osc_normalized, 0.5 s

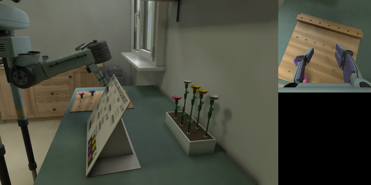R 569 324 146, 45 13 -88, 29 -96 1, 66. Base. Camera 566 -929 465, 20 93 -31, 98 -21 2

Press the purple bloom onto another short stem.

[-0.375, 0.521, -0.285, 0.002, -0.003, -0.027, -0.10, 0.000, 0.000, 0.000]
